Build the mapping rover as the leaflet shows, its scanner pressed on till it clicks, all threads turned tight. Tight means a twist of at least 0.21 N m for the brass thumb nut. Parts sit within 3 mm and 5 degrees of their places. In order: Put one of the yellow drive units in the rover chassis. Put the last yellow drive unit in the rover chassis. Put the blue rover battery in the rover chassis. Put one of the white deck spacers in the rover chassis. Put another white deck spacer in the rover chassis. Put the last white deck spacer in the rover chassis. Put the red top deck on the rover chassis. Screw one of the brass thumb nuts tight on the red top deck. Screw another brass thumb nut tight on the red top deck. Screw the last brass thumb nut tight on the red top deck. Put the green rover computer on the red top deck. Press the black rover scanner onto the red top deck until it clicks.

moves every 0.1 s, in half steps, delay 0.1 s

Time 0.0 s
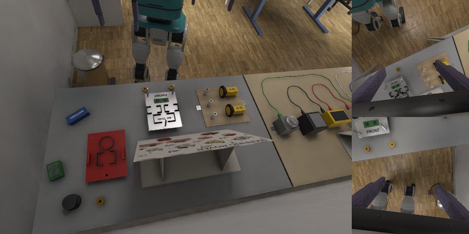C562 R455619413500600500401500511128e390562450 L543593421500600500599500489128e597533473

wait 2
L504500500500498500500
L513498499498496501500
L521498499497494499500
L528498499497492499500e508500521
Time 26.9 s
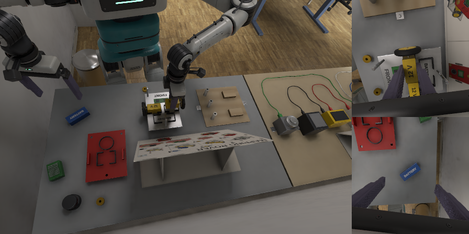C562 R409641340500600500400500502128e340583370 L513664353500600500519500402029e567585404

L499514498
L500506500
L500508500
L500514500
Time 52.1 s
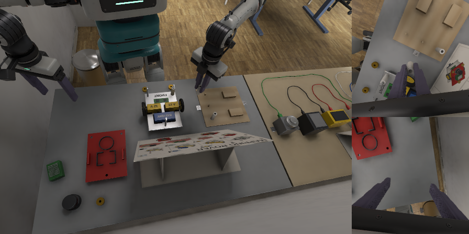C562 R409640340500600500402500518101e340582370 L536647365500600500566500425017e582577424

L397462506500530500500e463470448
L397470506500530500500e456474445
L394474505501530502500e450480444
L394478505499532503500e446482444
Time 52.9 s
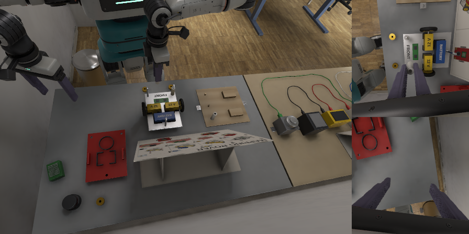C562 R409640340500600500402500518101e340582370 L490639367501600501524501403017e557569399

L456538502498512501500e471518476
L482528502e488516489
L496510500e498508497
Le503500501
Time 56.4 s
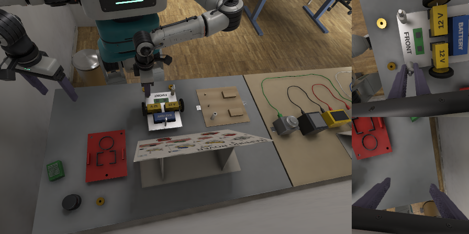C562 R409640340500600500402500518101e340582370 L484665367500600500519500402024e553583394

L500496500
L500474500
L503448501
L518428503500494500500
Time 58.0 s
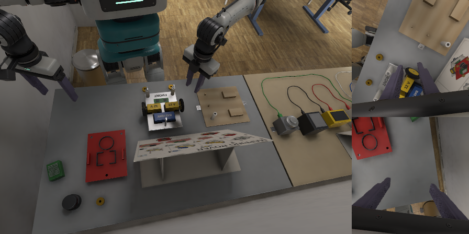C562 R409640340500600500402500518101e340582370 L538648363500600500577500436040e582577425

L588534452499464498500
L580540447501468497500
L571544448499470498500
L552546458499476498500e489518479
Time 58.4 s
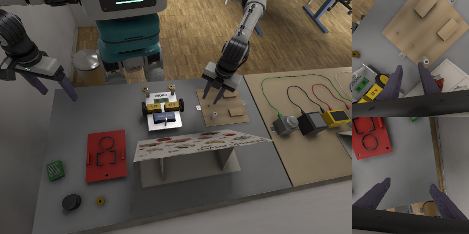C562 R409640340500600500402500518101e340582370 L557656352499600501591501458040e581582422

L534542472499486498503e489516479
L515526483e494506490
Le499502498
hold
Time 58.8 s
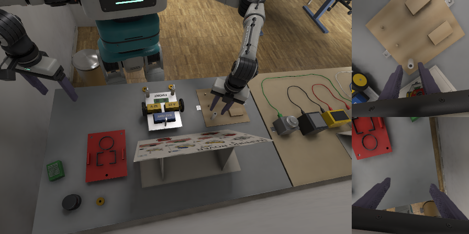C562 R409640340500600500402500518101e340582370 L564664347500600501594501466043e579584419

L498500501499498498500
hold
hold
hold
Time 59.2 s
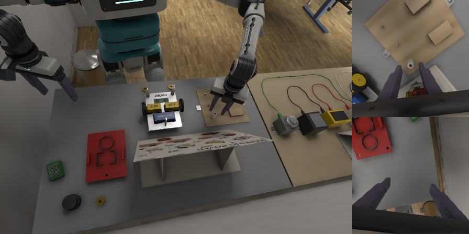C562 R409640340500600500402500518101e340582370 L563664347500600500594500467043e580584419

L499516498
L501532497
L502540499
L500538500
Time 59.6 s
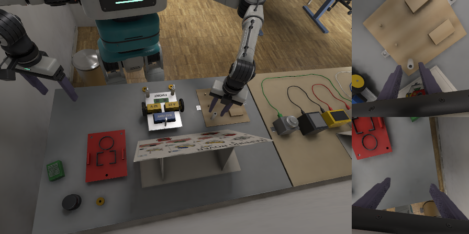C562 R409640340500600500402500518101e340582370 L563668347500600500594500467043e579587419

L500530500
L500520500
L500510500
hold
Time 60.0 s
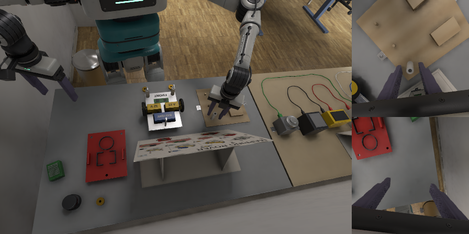C562 R409640340500600500402500518101e340582370 L563674347500600500594500467043e579589418

hold
L500500500500500500460
L500500500500500500460
L500500500500500500460
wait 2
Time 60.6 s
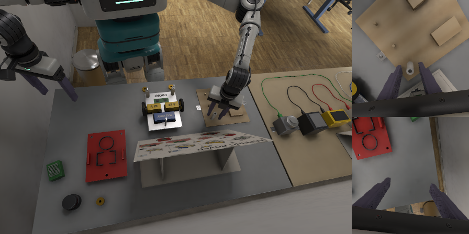C562 R409640340500600500402500518101e340582370 L563674347500600500594500467038e579590418

L500500500500500500473
hold
hold
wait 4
L500472500
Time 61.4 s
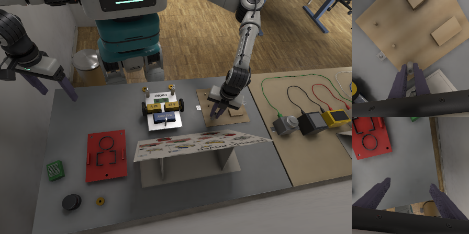C562 R409640340500600500402500518101e340582370 L563674347500600500594500467016e579590418

L494442499500502500500
L471426492500508500500e494462494
L445426485501514502500
L424434477500520500500
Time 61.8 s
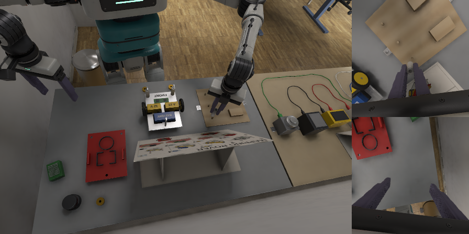C562 R409640340500600500402500518101e340582370 L557660345500600500592500462016e578583417

L409446475500524500500
L400454473500526500500
L399460471501526502500e449476449
L399464471501526502500e445478450
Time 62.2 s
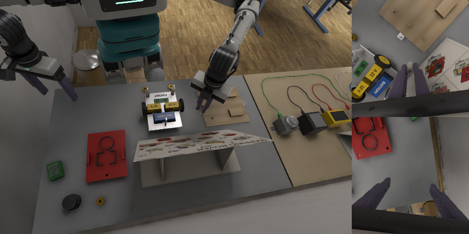C562 R409640340500600500402500518101e340582370 L536649339500600500583500445016e569578407

L399470471500528500500e440486450
L399474471500528500500e434488452
L401480470500526500500e433492457
L419492476498520501500e443496465
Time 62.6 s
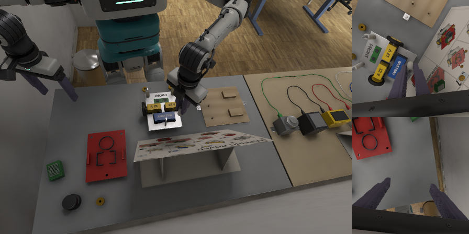C562 R409640340500600500402500518101e340582370 L517644333500600501572500431016e558576398

L443506484498514501500
L471506492498508501500
hold
L500500500
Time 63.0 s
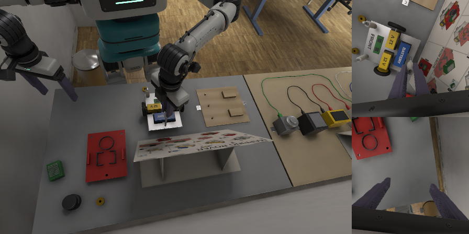C562 R409640340500600500402500518101e340582370 L506644330500600500565500424016e549575393

hold
L500502500
L502512499
L502520499
L502518499
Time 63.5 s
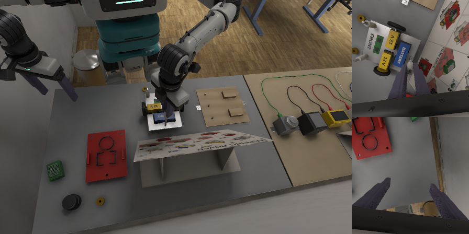C562 R409640340500600500402500518101e340582370 L507646330500600500565500424016e549577392

L500512500
L500508500
L500508500
L500506500
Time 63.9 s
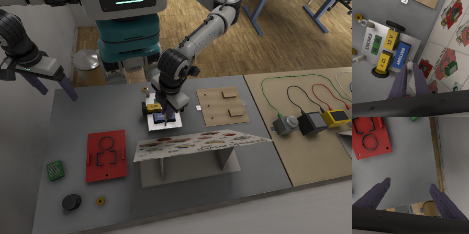C562 R409640340500600500402500518101e340582370 L507648330500600500565500424016e549578392

L500504500
hold
hold
hold
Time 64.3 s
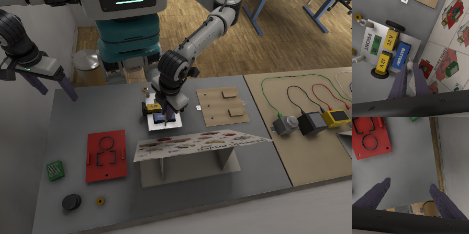C562 R409640340500600500402500518101e340582370 L507649330500600500565500424016e549578392

L500506500
L500512500
L500516500
L500516500
L500516500
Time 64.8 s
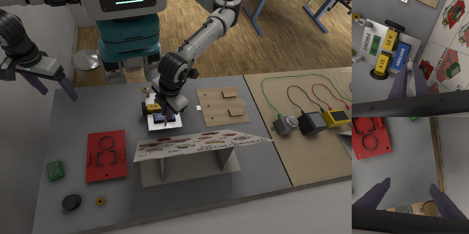C562 R409640340500600500402500518101e340582370 L507651330500600500565500424016e549579392

L500520500
L500538500
L500558500
L500560500
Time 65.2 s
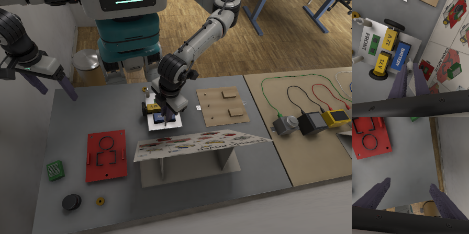C562 R409640340500600500402500518101e340582370 L507656330500600500565500424016e549583392

L500544500
L500530500e495506496
L500516500e495498496
Le499502498
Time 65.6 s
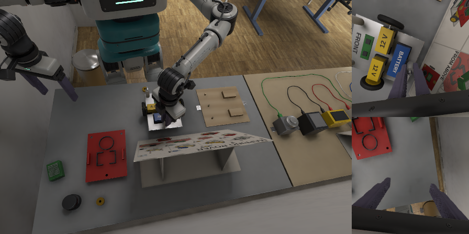C562 R409640340500600500402500518101e340582370 L507665330500600500565500424016e549586391

L500502500
hold
hold
L500498500500500500513
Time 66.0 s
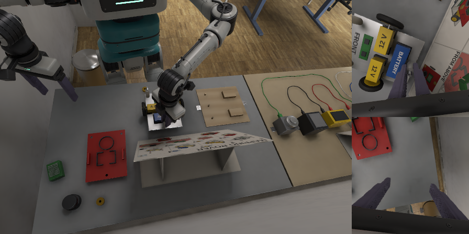C562 R409640340500600500402500518101e340582370 L507665330500600500565500424016e549586391

hold
hold
hold
R501502497500498500494 L500496500
R508516483500496500500 L500474500
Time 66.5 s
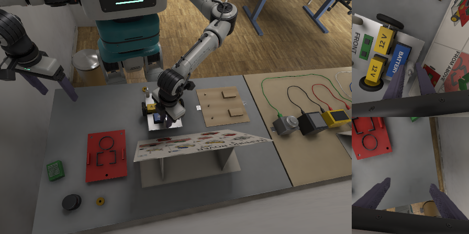C562 R409640340500600500402500518101e340582370 L507665330500600500565500424029e549586391

R518532465500494500480 L504448502
R529538441500488500500 L525432513500498500500
R540538421500482500486 L549430528502496499500
R547536409500480500500 L569440542502494499500e561462544
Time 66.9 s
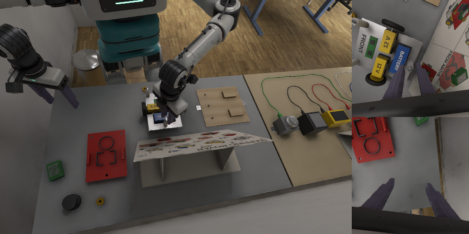C562 R413646333500600500401500513081e345581364 L509655331500600499566500425029e552582393

R548532404498480501485 L578454553501494502500e570466555
R548530404497480499500 L581464560501494502500
R548532404497480499487 L581470565502492499500
R546534405497480499500 L578472571502492499500
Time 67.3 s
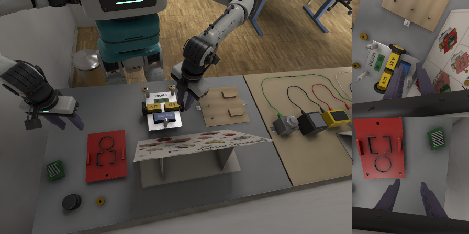C562 R424654310499600501400500496043e364581349 L527644344500600499570499428029e570574409

R543536411497480499494 L574474576503492501500
R535536431497484499500 L570480581503492501500
R524536452497490499500 L567482583502492499500e549494590
R512522474 L561484589502492499500e542494594
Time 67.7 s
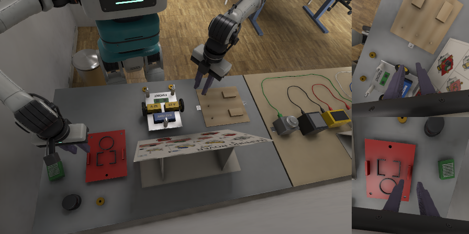C562 R433662293499600501402500483033e379585342 L543638361500600499574499433029e583573428

L557486594503492501500
L552490597503492501500
L547496598503492501500
L541502599502492499500
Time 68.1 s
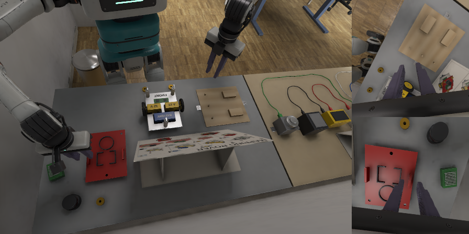C562 R434664291499600501402500482033e379586342 L555635381500600499578499437029e590576451

L535510596502492499500
L525520577503494501500
L517526553503496501500
L508520528
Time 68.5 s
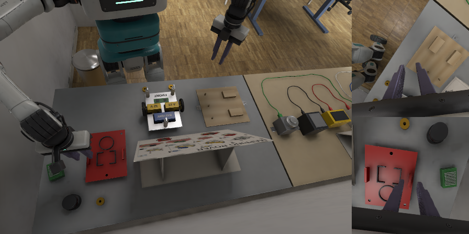C562 R434664291500600500402500482033e379586342 L561638400500600499581499441029e591582470

hold
L500502500
hold
hold
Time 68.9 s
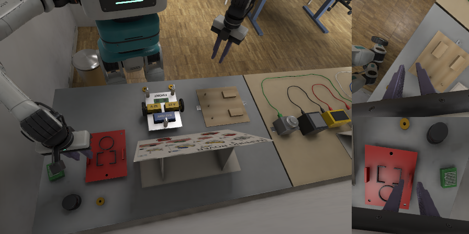C562 R434664291500600500402500482033e379586342 L562640402500600500581500442029e591583471

hold
R501518502
R502534503
R501542502
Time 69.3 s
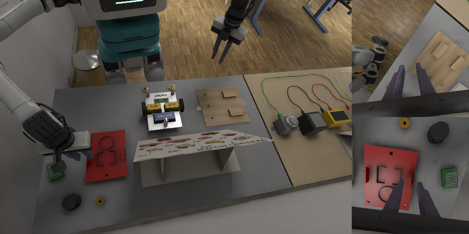C562 R434667291500600500402500482033e379586342 L562640402500600500581500442029e591583471

R500538500
R498530501
R500520500
R500512500
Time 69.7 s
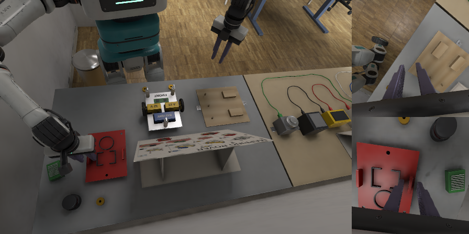C562 R434675292500600500402500482033e380590341 L562640402500600500581500442029e591583471

R500504500
hold
R500498500499500498467
hold
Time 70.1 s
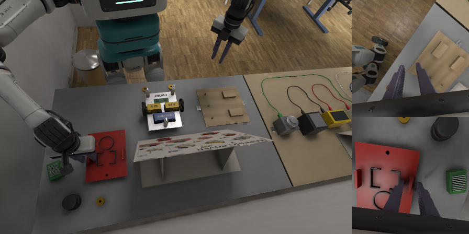C562 R434675292500600500402500482033e380591341 L562640402500600500581500442029e591583471

R500500500500500500500
hold
hold
hold
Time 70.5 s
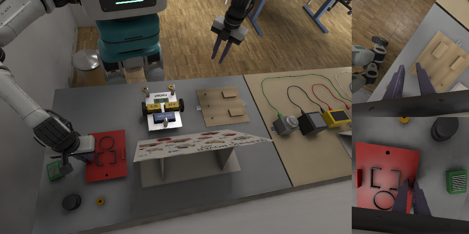C562 R434675292500600500402500482008e380591341 L562640402500600500581500442029e591583471

hold
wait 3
R500474500
R499444506
R500418523
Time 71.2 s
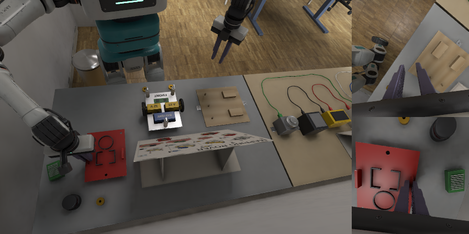C562 R434669292500600500402500482007e379588342 L562640402500600500581500442029e591583471

R499408543
R500412564e458458519
R503422581e459464521
R508436592e463472521
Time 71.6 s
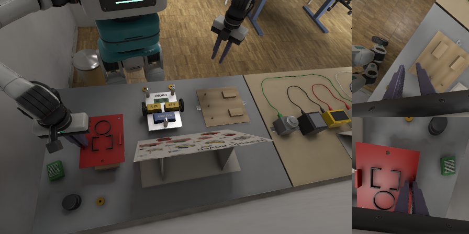C562 R434651305500600499402500482007e370580346 L562640402500600500581500442029e591582471

R516448596e473478517
R530458600e489480509
R541468599e507482500
R559476593e527480490
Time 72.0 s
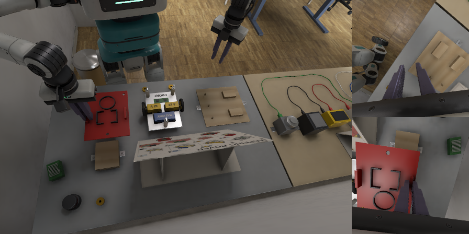C562 R439642326500600499402499482007e367575348 L562640402500600500581500442029e591583471

R574484584e549480481
R587494571e571484474
R596500555e587486473
R604508538e598490476
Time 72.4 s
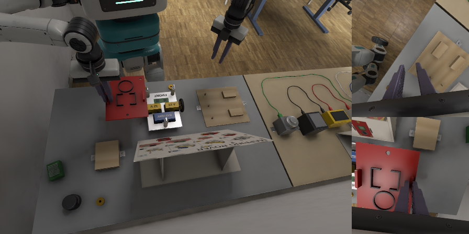C562 R457640342499600499402499482007e383571343 L562640402500600500581500442029e591583471

R608514525e604498482
R606522511e601506488
R602528504e596514494
R580534499e574518498
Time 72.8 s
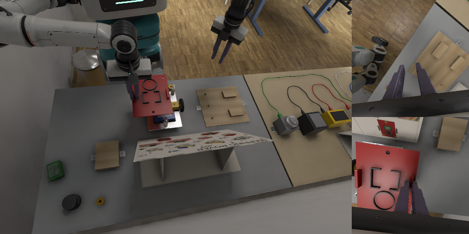C562 R480645345499600500402499482007e406572340 L562640402500600500581500442029e591583471

R554536496e549520500
R527522495e523516500
R508508497e504506500
Re496496500
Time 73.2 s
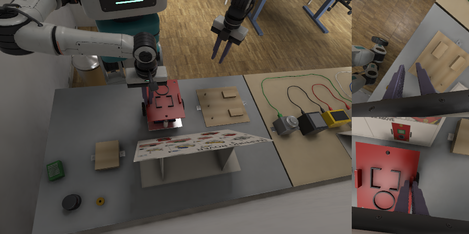C562 R488650345499600500402499482007e413575340 L562640402500600500581500442029e591583471

hold
hold
R500508500
R500518500
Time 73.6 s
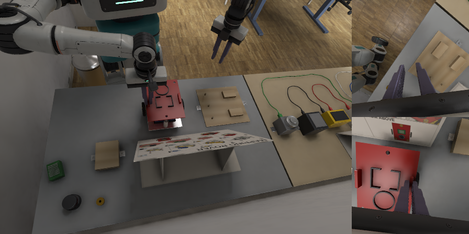C562 R488650345500600500402500482007e413575340 L562640402500600500581500442029e591583471

R500518500
R500510500
R500506500
R500506500
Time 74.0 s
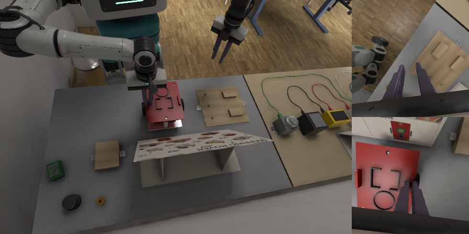C562 R487654345500600500402499482007e413576340 L562640402500600500581500442029e591583471

R500506500
R500506500
hold
hold
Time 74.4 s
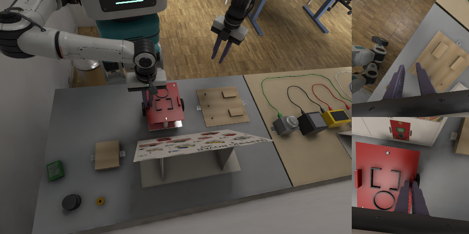C562 R487655345499600500402499482007e413577340 L562640402500600500581500442029e591583471

hold
R500504500
R500510500
R500514500
R500512500
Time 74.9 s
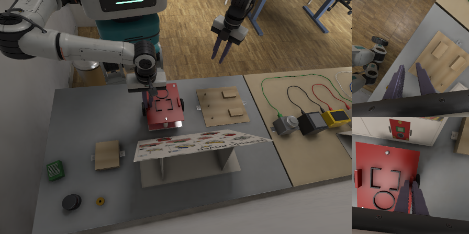C562 R487657345500600500402500482007e413578340 L562640402500600500581500442029e591583471

R500510500
R500506500
hold
R500500500
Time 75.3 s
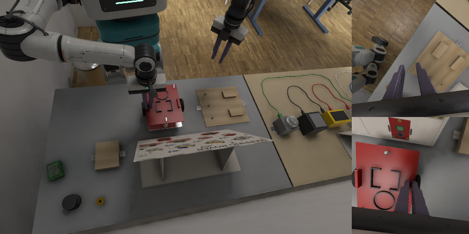C562 R487659345500600500402500482007e413579339 L562640402500600500581500442029e591583471

hold
hold
R500500500500500500512
hold
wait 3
